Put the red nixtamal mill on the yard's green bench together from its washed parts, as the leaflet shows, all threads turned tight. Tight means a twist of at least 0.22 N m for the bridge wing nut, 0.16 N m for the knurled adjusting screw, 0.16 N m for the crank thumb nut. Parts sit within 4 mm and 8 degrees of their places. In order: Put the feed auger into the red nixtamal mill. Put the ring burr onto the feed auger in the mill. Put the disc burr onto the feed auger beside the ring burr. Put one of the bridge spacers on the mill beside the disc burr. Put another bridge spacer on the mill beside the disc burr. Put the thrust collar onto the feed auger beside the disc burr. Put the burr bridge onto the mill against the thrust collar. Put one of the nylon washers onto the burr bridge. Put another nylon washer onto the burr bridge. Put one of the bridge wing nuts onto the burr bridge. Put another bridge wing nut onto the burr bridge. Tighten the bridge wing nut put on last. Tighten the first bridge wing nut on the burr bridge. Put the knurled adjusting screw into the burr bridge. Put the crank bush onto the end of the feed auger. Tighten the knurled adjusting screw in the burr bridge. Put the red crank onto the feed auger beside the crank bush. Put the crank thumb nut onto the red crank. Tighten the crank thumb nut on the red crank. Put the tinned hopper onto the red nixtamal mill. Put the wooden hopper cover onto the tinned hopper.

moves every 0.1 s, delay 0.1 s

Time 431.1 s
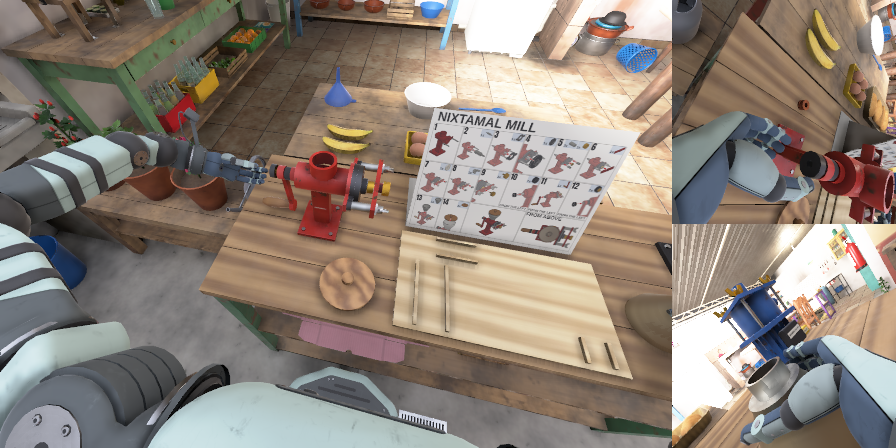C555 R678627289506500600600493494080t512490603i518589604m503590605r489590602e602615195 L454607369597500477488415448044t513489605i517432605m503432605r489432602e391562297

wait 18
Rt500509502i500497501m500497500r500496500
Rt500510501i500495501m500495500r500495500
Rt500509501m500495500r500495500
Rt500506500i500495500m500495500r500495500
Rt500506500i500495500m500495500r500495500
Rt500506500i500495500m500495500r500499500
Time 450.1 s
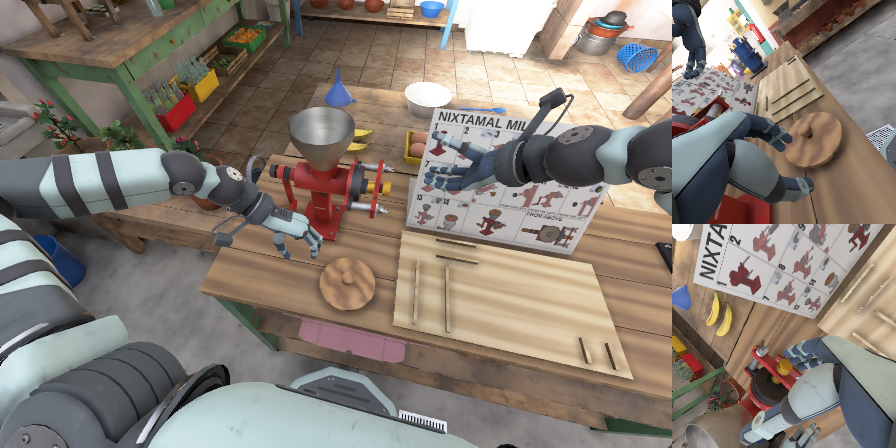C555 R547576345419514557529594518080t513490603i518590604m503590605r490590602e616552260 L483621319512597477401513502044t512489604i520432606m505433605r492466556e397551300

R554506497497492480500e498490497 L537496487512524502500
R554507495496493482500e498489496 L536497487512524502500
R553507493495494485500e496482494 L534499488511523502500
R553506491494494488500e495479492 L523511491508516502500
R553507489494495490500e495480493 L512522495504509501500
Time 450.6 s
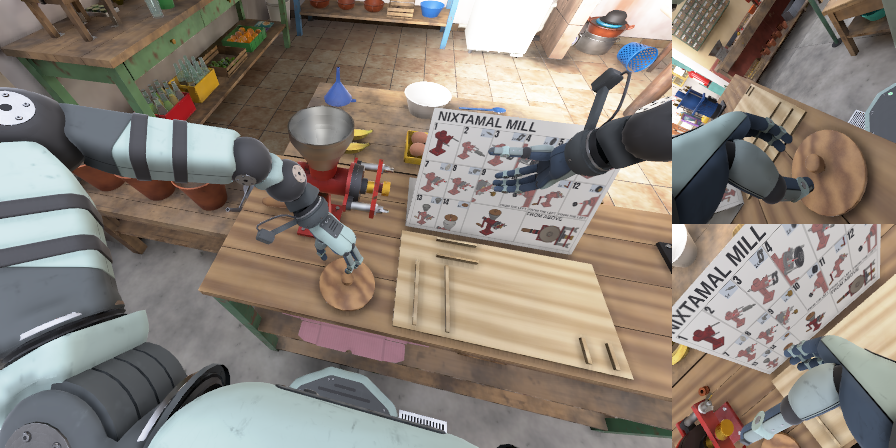C555 R576581343422546543558580518080t513490603i518590604m503590605r490590602e615545255 L502620313501600497412503548044t512489604i520432606m505433605r492466556e420540312

R551508487494496493500e495482493 L503517498
R550509486495496496500e495487496
R543508486496497498500e496493500
R534506487496498499500e495494504 L499499499
R519503492
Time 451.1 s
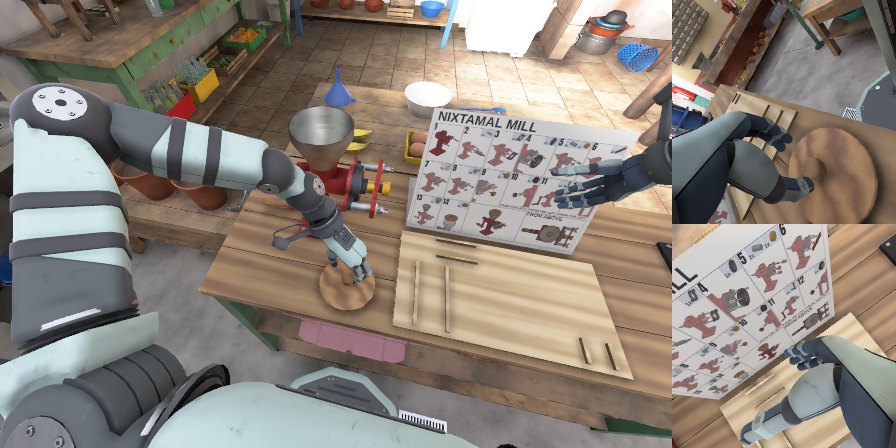C555 R606587335425558530564575515080t513490603i518590604m503590605r490590602e612536252 L505626312500600500416500555044t512489604i520432606m505433605r492466556e426542315

hold
hold
hold
hold
hold
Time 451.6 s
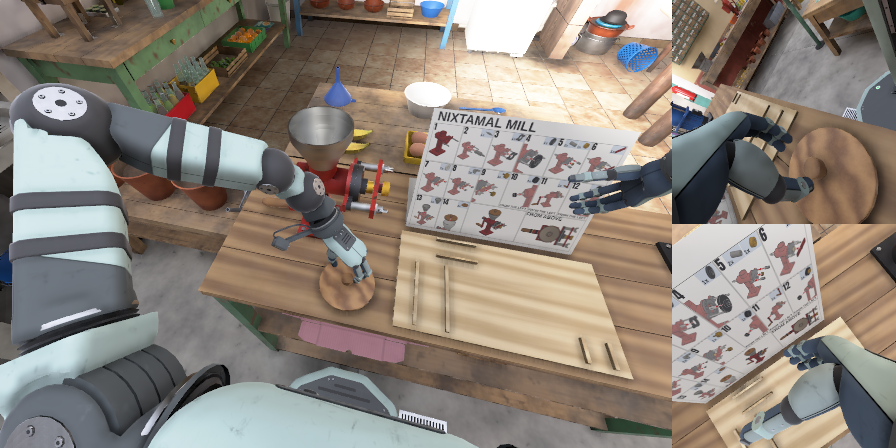C555 R609588334425559529564575514080t513490603i518590604m503590605r490590602e612536252 L505627312500600500416500555044t512489604i520432606m505433605r492466556e426542315

R497500500 L498499499
hold
hold
R498499499
hold
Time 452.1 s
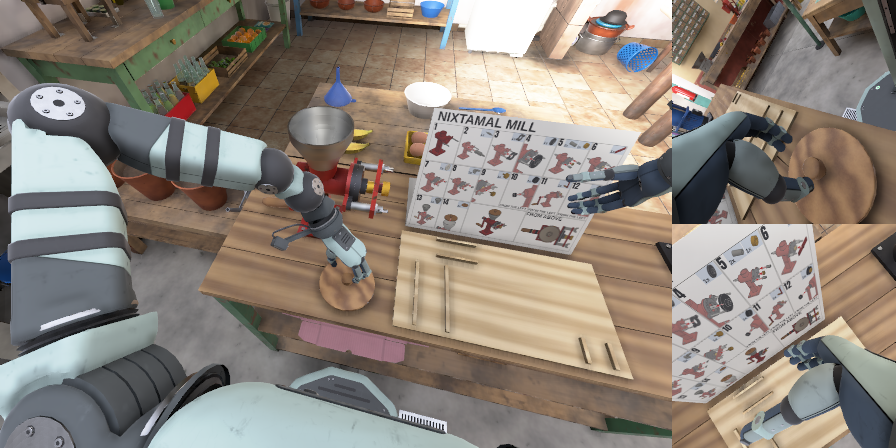C555 R608588335425559529564575514080t513490603i518590604m503590605r490590602e612536252 L505626312500600500416500555044t512489604i520432606m505433605r492466556e426542315

L499500499
L500507500
L501518502
L502522503
L501519502e506514507
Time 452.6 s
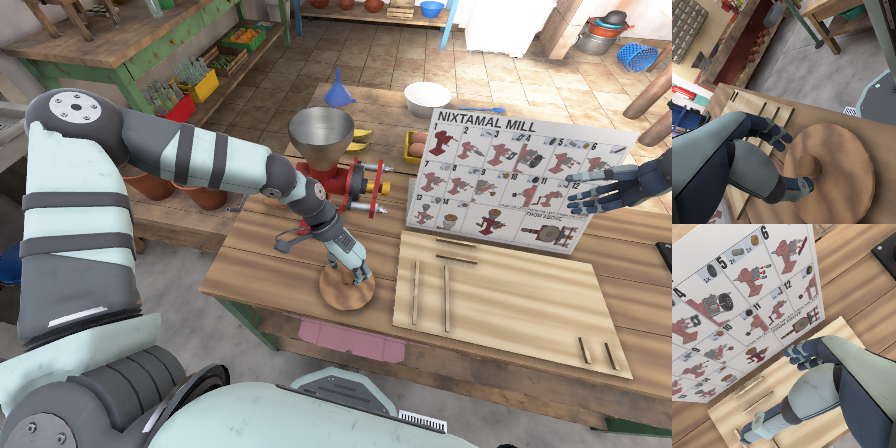C555 R608588335425559529564575514080t513490603i518590604m503590605r490590602e612536252 L505632313500600500416500555044t512489604i520432606m505433605r492466556e427544317

L500515501501500500500e504512505
L499512499
L499508499
hold
L499500499
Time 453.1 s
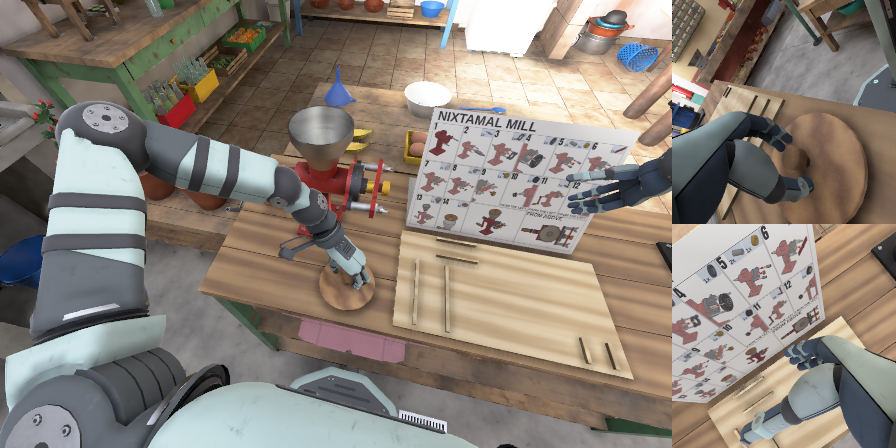C555 R608588335425559529564575514080t513490603i518590604m503590605r490590602e612536252 L506638313500600500416500555044t512489604i520432606m505433605r492466556e430549319

hold
Lt500499500
Lt500496500i500504500m500504500
Lt500495500i500505500m500505500
Lt500495500i500505500m500505500
Lt500496500i500506500m500505500
Lt500496500i500506500m500505500
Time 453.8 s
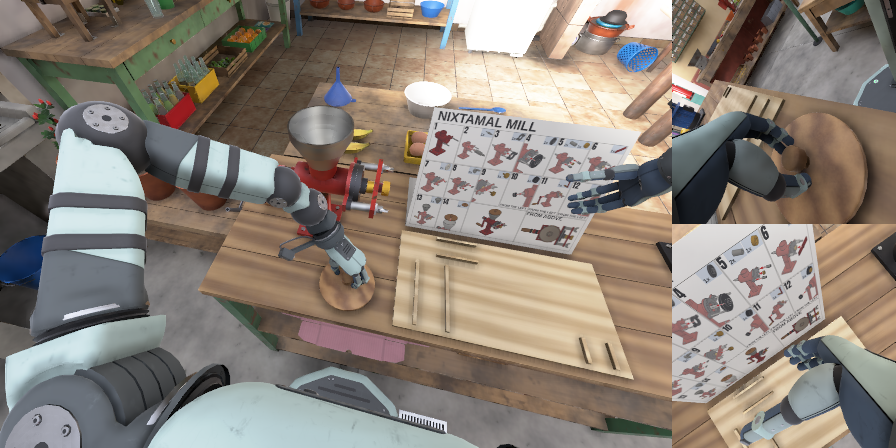C555 R608588335425559529564575514080t513490603i518590604m503590605r490590602e612536252 L506638313500600500416500555033t513484604i520437606m505438605r492466556e429549319

Lt500496500i500506500m500505500
Lt500496500i500507499m500505500
Lt500496500i500507499m500505500
Lt500501500i500501500m500505500
Lt500495499i500502499m500501499
